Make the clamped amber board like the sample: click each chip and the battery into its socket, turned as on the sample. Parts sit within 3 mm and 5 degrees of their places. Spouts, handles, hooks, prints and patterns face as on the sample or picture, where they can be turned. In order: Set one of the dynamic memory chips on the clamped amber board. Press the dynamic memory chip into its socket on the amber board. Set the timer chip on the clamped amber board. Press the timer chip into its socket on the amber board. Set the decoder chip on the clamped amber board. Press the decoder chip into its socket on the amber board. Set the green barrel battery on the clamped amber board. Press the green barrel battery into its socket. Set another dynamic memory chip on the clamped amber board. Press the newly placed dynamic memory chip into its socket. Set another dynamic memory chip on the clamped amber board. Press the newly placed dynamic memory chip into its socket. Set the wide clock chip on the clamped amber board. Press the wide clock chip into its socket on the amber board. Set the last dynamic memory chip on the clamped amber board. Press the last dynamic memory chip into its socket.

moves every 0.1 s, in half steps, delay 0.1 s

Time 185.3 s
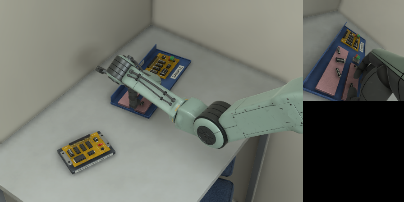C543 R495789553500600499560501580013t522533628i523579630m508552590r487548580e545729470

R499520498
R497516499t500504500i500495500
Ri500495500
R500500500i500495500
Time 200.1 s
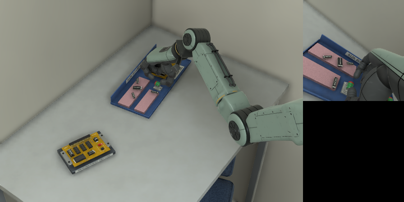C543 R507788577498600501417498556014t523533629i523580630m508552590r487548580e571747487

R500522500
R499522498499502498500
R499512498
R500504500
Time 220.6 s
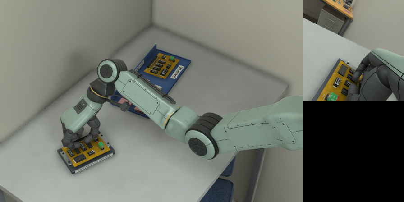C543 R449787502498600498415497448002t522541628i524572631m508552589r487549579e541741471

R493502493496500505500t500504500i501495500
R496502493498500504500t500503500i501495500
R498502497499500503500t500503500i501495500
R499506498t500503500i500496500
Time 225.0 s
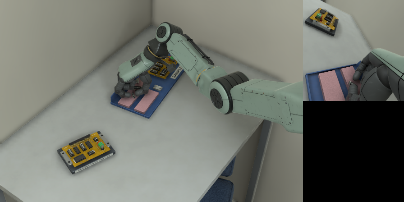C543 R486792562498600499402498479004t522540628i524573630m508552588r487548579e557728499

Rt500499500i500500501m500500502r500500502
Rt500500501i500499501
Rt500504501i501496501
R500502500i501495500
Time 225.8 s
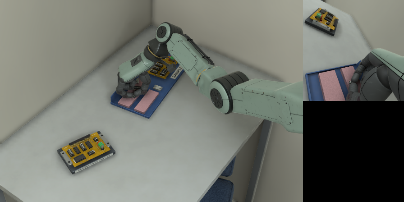C543 R486792562498600499402498479000t522544630i525566632m508552589r487549580e557728499

Rm500500496r500500496
Rt501504498i501496498
Rm500500496r500500497
Rm500500496r500500497
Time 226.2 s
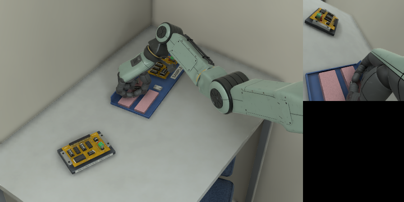C543 R486792562498600499402498479000t522544628i525567631m508552585r487549576e557728499

R500498500t500503499m500500496r500500497
R500492500
R500484500m500500498r500501498
R502480499501506502500
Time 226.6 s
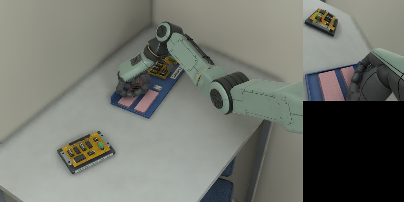C543 R486791562498600499402498479000t522544629i525566631m508553581r487549573e557728499

R503482498501512502500
R507488496501520502500
R508488498501526502500
R511492495501534502500
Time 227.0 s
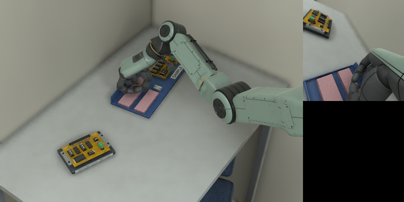C543 R487787562497600500401497490000t522544629i525566631m508553580r487550572e559734496

R513492494502540503500
R515494493502546503500
R515496493502552503500
R516500492501556502500
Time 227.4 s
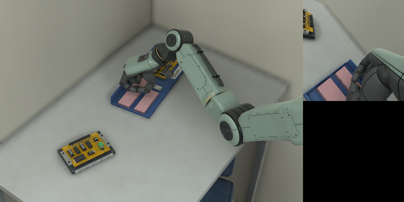C543 R490785561495600503403495523000t522544629i525566631m508553580r487550572e564745486

R516502492498558501500
R516502492498556501500
R517504494498552501500
R515504493497546499500
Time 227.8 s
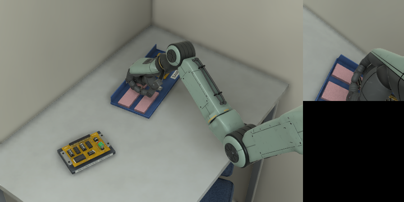C543 R494786560495600504421494561000t522544629i525566631m508553580r487550572e567754474

R511506495496542498500
R509506495496538498500
R509508495498534497500
R509508495498526497500
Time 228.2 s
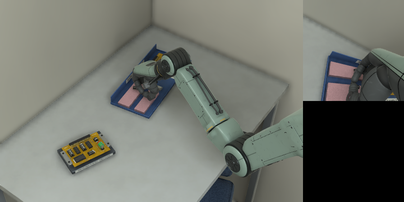C543 R496787559497600503444496583000t522544629i525566631m508553580r487550572e567757469

R507508496499522498500
R506510499499518498500
R503514498499512498500
R500514500
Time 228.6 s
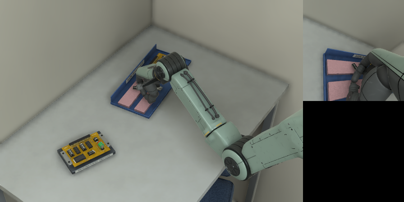C543 R498789558498600502458498591000t522544629i525566631m508553580r487550572e566758467

R500514500
R500510500
R500506500
R500504500
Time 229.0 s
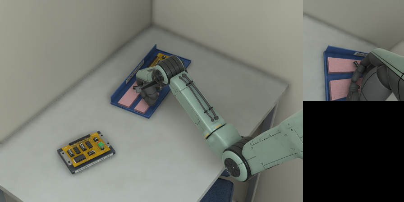C543 R498792558499600502459498591000t522544629i525566631m508553580r487550572e567758466

hold
hold
R500500500t500502499i500498499
Rt500500501i500499500
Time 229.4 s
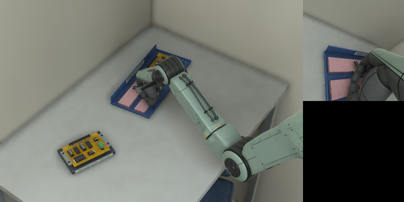C543 R498792558499600502459498591000t522544628i525566631m508553580r487550572e567758466

R500498500t500499500i500501500
hold
Rt500498500i500502500
R500498500t500495500i499506500m500500504r500499504
R500488500i499506500m500500507r500499506
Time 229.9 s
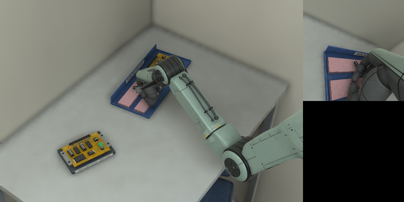C543 R498792558499600502459498591000t522543629i525567631m508553580r487550572e567758466

R500482500t500498500m500500507r500499506
R500486500m500500505r500500504
Rm500500503
hold
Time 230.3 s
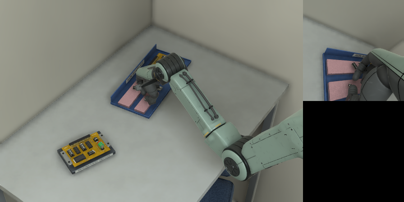C543 R498789558499600502459498591004t522539629i524573631m508552587r487548578e566758466

Rr500500501
Rt500499500i500501500
R500496500500494500500t500495500i499505500
R500492500500488500500t500491501i499508499
R500492500500480500500t500491500i499508499
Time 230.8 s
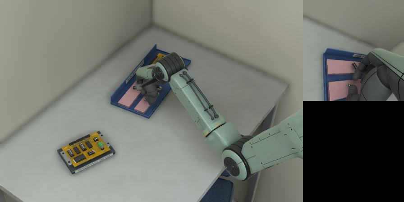C543 R498789558499600502457498590006t522539629i524575631m508552589r487549580e566758467

R500494500500474500500
R500496500500468500500
R500496500498462501500
R498498501498454501500
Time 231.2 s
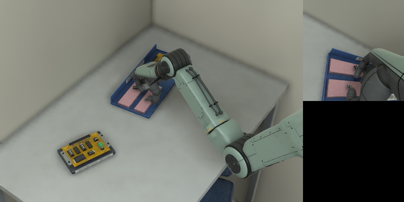C543 R498787558499600502441498581018t522530629i523582630m508552589r487549580e568757468

R501498502500448500500
R500498500499444498500
R498498501499440498500
R498500501500438500500
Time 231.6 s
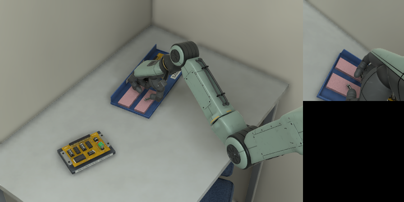C543 R498787558499600501415499552019t522530629i523583630m508552589r487549580e569754475

R499500498498440501500
R500500500497444499500
R500502500499448498500
R500502500500454500500
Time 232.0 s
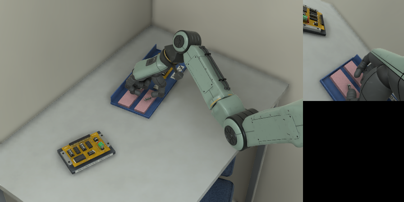C543 R497787558499600500400499509019t522530629i523583630m508552589r487549580e567747485

R499502498500460500500
R501502497499464498500
R501502497499468498500
R499502498500474500500
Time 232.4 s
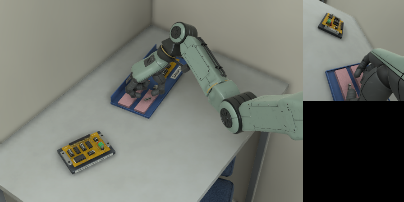C543 R498788557500600500403500477019t522530629i523583630m508552589r487549580e564739493

R498504501500478500500
R500506500500484500500
R500504500500488500500
hold
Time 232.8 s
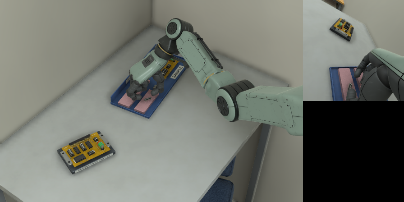C543 R497788557500600500408500461019t522530629i523583630m508552589r487549580e562733497

hold
hold
R504510500500496500500t500503500i500497500
R508520502500494500500t500505500i500496500
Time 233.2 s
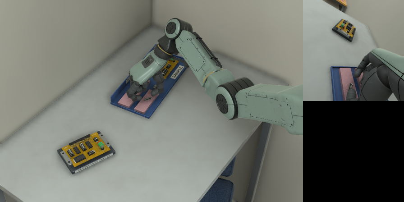C543 R497789557500600500409500458019t522530629i523583630m508552589r487549580e561732498

R507516503i500496500
R501506502i500496500
Rt500502500i500496501
Ri500496500
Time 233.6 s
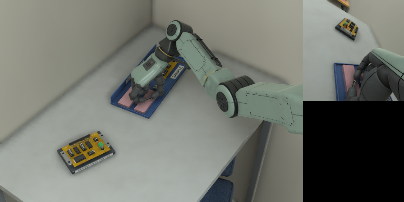C543 R499792558500600500410500456012t522534629i523578630m508552589r487549580e562731499

R500500500t500502500i501495500
Rt500503500i501495500
Rt500499500i500499500
Rt500502498i500498498m500500498r500500498
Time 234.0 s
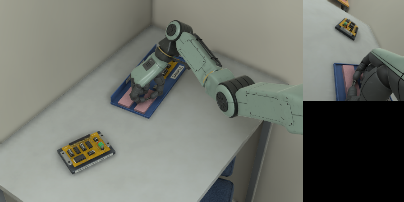C543 R498792558500600500410500456009t522535629i524574631m508552589r487549580e562731499

Rm500500496r500500496
Rt501504499i501497499
R500498500m500500496r500500496
R500492500m500500496r500500497
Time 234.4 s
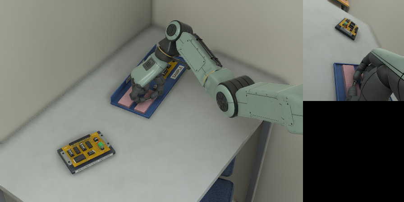C543 R498792558500600500410500456009t522536629i524575630m508552586r487549576e562731499

R499482498m500500496r500500497
R494474494503504501500
R487470487505510504500m500501498r500501498
R481472477507516507500
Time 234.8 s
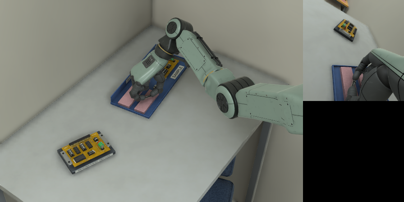C543 R498788557500600501410500457009t522535629i524574631m508552581r487549573e562733498

R474476469511520510500
R466480460513526513500
R460482454512532519500
R452486445509538523500
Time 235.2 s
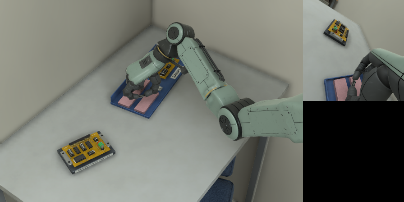C543 R492783551493599509404496471009t522535629i524574631m508553580r487550571e564745486

R441488435508544525500
R436490427502550527500
R431492422497552525500
R433496426492550521500
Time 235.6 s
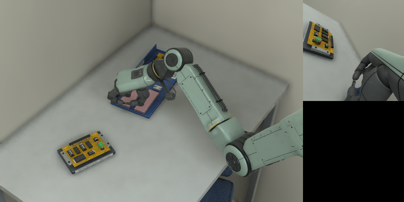C543 R480779538481596518402480503009t522535629i524574631m508553580r487550571e568758466

R439500432486546516500
R442502437483542510500
R443504438483540503500
R445504440482540497500
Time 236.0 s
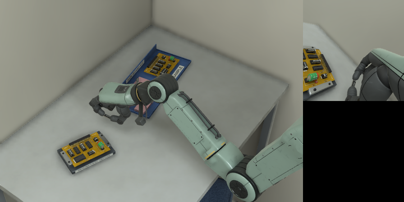C543 R466779523476596517413471539009t522535629i524574631m508553580r487550571e568763453

R446506442480540494500
R448510445479540489500
R454510451483536487500
R459510457486530485500
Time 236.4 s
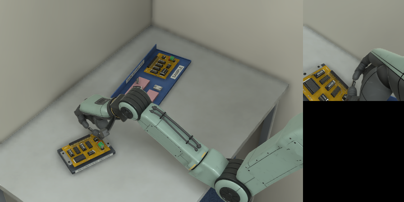C543 R454781510485598509428483567009t522535629i524574631m508553580r487550571e558760449

R467512462489526486500
R471512468491522489500
R478516476494516490500
R485520483498510492500
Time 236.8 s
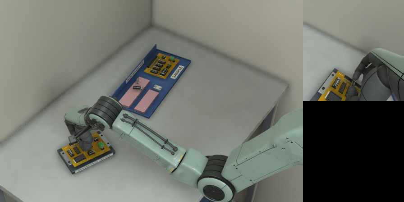C543 R447784501495600502443496582009t522535629i524574631m508553580r487550571e546755447

R492516491498506497500
hold
hold
R500500500500500500500
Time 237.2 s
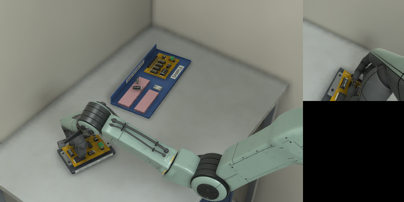C543 R445787499499600500447500585009t522535629i524574631m508553580r487550571e543753447

R502506499
R502510499499500498500
R503508501
R501506502
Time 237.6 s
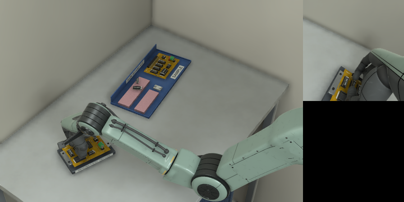C543 R445788498500600500447500585009t522535629i524574631m508553580r487550571e543753446

R500506500
R500506500
hold
hold
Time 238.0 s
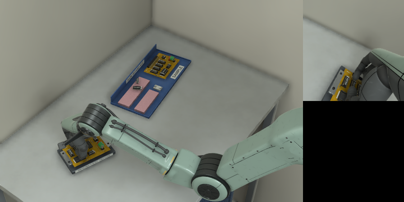C543 R445789499500600500447500585009t522535629i524574631m508553580r487550571e543753447

R500502500t500502499i500498499
R500500500t499500500i500499500
Rt500499500i500501500
hold
Rt500498500i500502500
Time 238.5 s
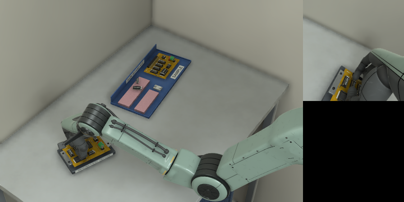C543 R445789499500600499447501585010t522535629i524574631m508553580r487550571e543753447

R500496500t500497500i499505500m500500502r500499502
R500492500m500499506r500499505
R500488500t500499500m500500506r500499506
Rt500501500m500499506r500500505
